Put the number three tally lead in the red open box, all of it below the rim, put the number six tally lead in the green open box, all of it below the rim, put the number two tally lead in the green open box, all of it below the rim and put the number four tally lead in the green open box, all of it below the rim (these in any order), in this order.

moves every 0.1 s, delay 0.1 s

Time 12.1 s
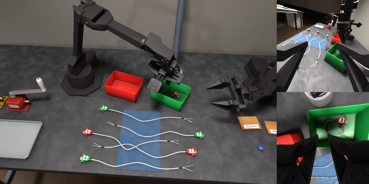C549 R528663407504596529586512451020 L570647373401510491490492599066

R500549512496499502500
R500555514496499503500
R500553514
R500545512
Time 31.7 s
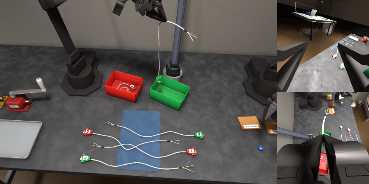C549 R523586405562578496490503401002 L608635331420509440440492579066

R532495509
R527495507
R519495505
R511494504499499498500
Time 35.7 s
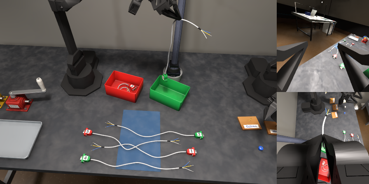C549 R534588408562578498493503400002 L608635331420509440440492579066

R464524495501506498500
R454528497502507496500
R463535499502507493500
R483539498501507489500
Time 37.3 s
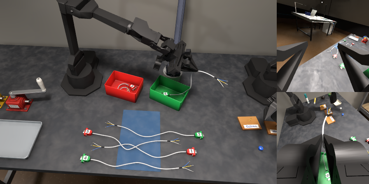C549 R557638397579560485473513405002 L608635331420509440440492579066

R450520530512496518500
R446514533512496517500
R445516533513497516500
R447523534513497516500
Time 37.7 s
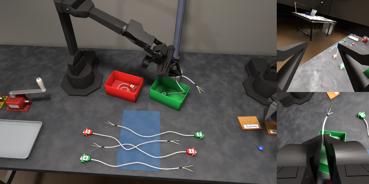C549 R543650406563578498472520406002 L608635330420509440440492579066

R455533531513497516500
R464543527513497517500
R477546520512497518500
R488549514512497520500
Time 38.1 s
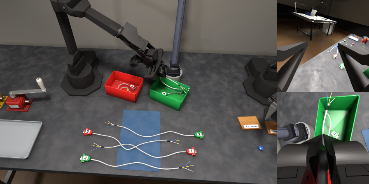C549 R529662415547588511471527408002 L608635330420509440440492579066

R496546507511495521500
R503537501509494520500
R506529497507493518500
R506522496506494515500
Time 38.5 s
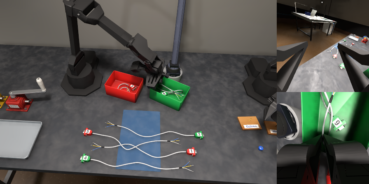C549 R527677418524594524469531410002 L608635330420509440440492579066

R506513496504496510500
hold
R504500497
hold
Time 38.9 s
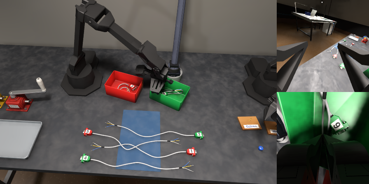C549 R527683417512595529469531410002 L608635330420509440440492579066

R503493499499500498500
hold
hold
hold
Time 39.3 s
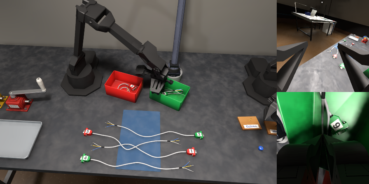C549 R527683417511595529469531410002 L608635330420509440440492579066

hold
R504492500500500498514
hold
hold
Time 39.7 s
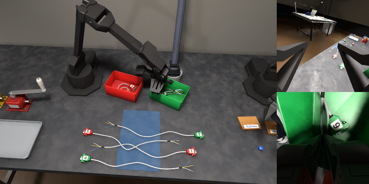C549 R527683417511595529469531410011 L608635330420509440440492579066

hold
R503487498498500496500
R502477495496498494500
R500467492493496489500
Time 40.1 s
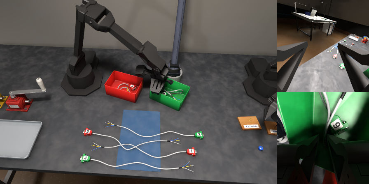C549 R527683417511595529470531410016 L608635330420509440440492579066

R500455489489494484500
R500449486486493480534
R501447485485493478500
R502447485484492478540
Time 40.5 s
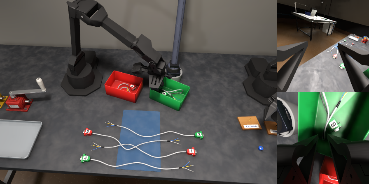C549 R526674414521596521479525405024 L608635330420509440440492579066

R504447486484492478535
R505447486484492478500
R506447486484492478500
R506451486486493480500
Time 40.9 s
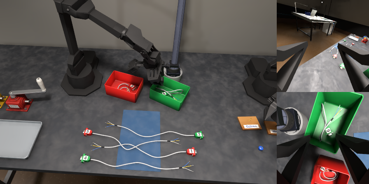C549 R527662411538592509492513401060 L608635330420509440440492579066

R504457488488495483500
R502466491491497487500
hold
hold
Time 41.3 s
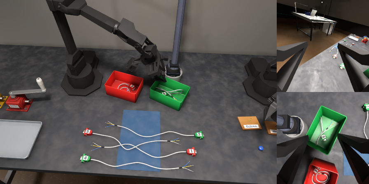C549 R529653407550587502500502400064 L608635330420509440440492579066

R500485498498500495500
R500486498
hold
R500489492
R501494479499501495500
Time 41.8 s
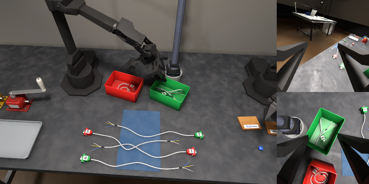C549 R529653407551586501500501400064 L608635330420509440440492579066

R500500462
R500506444499502496500
R499512431500503497500
R498511423500504496500
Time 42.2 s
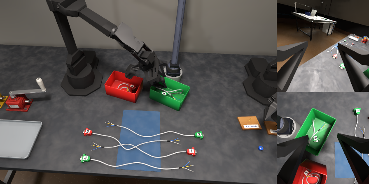C549 R528654396554584500501500400064 L608635330420509440440492579066

R496511421500505496500
R495510421
R495510421500504496500
R495510421
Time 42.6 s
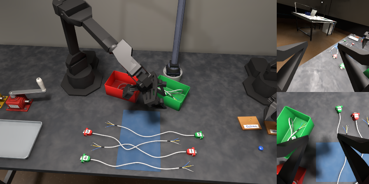C549 R526659373556583498498499400064 L608635330420509440440492579066

R494510421500504496500
R494510421
R494510421500504496500
R494509421
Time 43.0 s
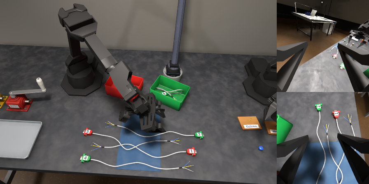C549 R524664349558582497495500400064 L608635330420509440440492579066

R494512422500503496488
R494517426499503497500
R494524440499503497481
R495529461
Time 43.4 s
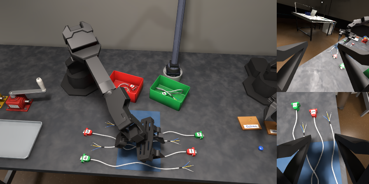C549 R522670327559580496493501400047 L608635330420509440440492579066

R497525479
R500514489
hold
hold
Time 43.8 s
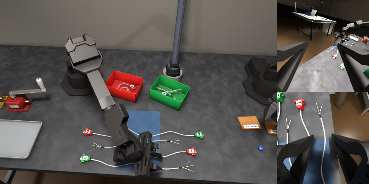C549 R520679321560580496492501400038 L608635330420509440440492579066

hold
R504498493498500498500
R506504491499499498500
R507510491499498498500
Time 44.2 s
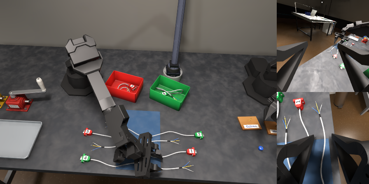C549 R521680320560580496492501400038 L608635330420509440440492579066

R506512493
R504513496
R502511496498500498462
R502506497
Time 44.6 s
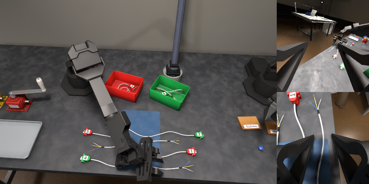C549 R522686319560580498494502400038 L608635330420509440440492579066

R501503498
hold
hold
hold
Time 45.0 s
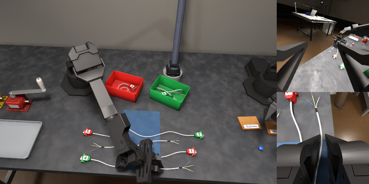C549 R522688318561579496494500400005 L608635330420509440440492579066

hold
hold
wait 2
R500475500500501500500
R496453499500503500500
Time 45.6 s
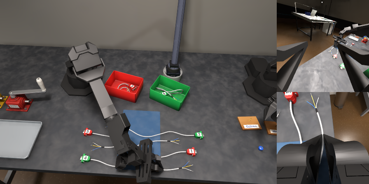C549 R522688318561579496493501400002 L608635330420509440440492579066

R483435501500504500500
R467421501497505499500
R453417501494507498500
R445422504494507498500
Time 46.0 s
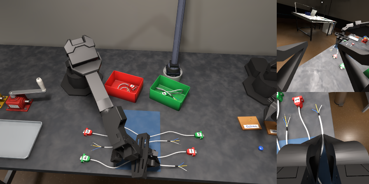C549 R516678320559581497489505401002 L608635330420509440440492579066

R441427506495508499500
R439430507496507499500
R439432508496508499500
R440433509496508499500
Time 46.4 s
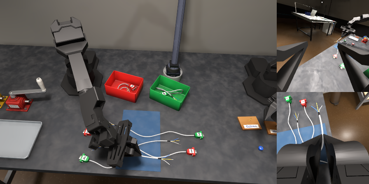C549 R499662322558581492482504402002 L608635330420509440440492579066

R440433511495508499500
R440434511495507499500
R440433511495507499500
R440433510496507500500
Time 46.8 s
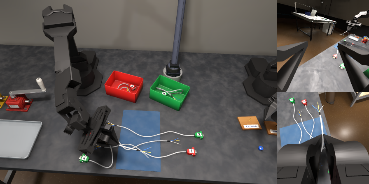C549 R481647325557581487474503403002 L608635330420509440440492579066

R440432510496508500500
R441431508496508500500
R442428508495508500500
R445427509494507500500
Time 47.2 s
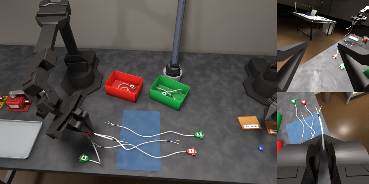C549 R463632328556582484467505406002 L608635330420509440440492579066

R457425509494506500500
R470425507
R484432505
R494440505
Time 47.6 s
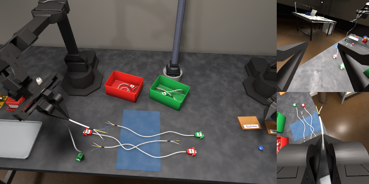C549 R449612329554581480461503408002 L608635330420509440440492579066

R507443511496499500500
R518441518497498500500
R527440523498497499500
R531443526499496499500
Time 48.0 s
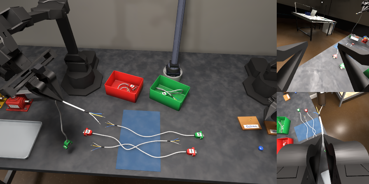C549 R451598332554581478461501408002 L608635330420509440440492579066

R533454532499495499500
R536468538499495498500
R543479545498494498500
R549482554497494497500
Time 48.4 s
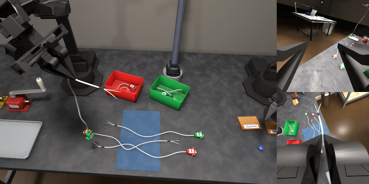C549 R463587341556581483465504406002 L608635330420509440440492579066

R552484559496493497500
R553487560496493497500
R553489560496493497500
R552490560496494497500
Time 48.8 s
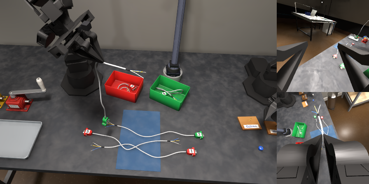C549 R478586355558580486471505405002 L608635330420509440440492579066

R552489560496494497500
R551489560496493496500
R550489559497493496500
R550489558497493496500
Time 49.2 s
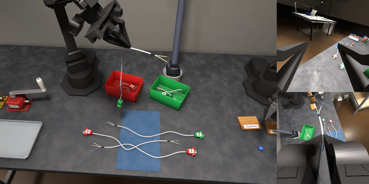C549 R495586371560579489477505403002 L608635330420509440440492579066

R551490557497493496500
R553490556497493495500
R555492555498493495500
R555495552498493496500
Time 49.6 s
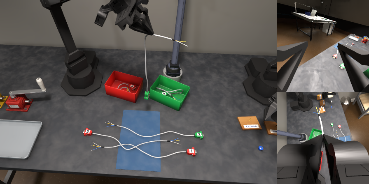C549 R512585387563578493483505402002 L608635330420509440440492579066

R550496544499494497500
R541496537499495497500
R534495531499496497500
R530495527499496497500
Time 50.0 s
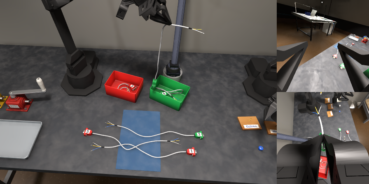C549 R526586400564576497489505401002 L608635330420509440440492579066

R527494524499497497500
R522494520499497497500
R515494514
R509494508
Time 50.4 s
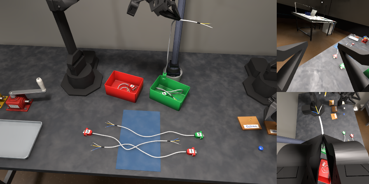C549 R534586407565576498492505400002 L608635330420509440440492579066

hold
hold
hold
hold
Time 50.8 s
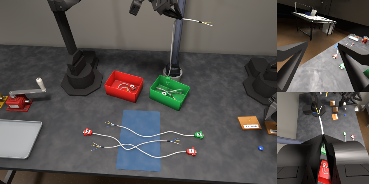C549 R535586408565576499493505400002 L608635330420509440440492579066

hold
hold
hold
hold
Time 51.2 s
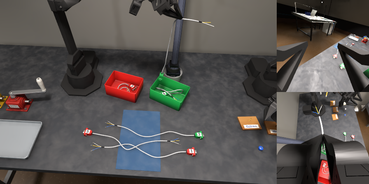C549 R535586408566576499493505400002 L608635330420509440440492579066

hold
hold
hold
hold
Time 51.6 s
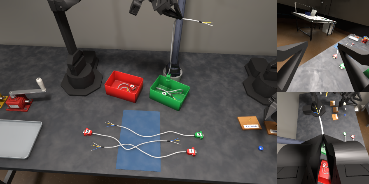C549 R535586408566576499493505400002 L608635330420509440440492579066

hold
hold
hold
hold
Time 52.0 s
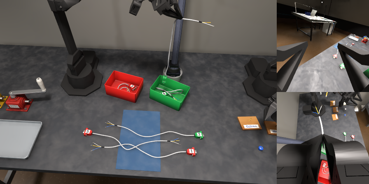C549 R535586408566576499493505400002 L608635330420509440440492579066

hold
hold
hold
hold
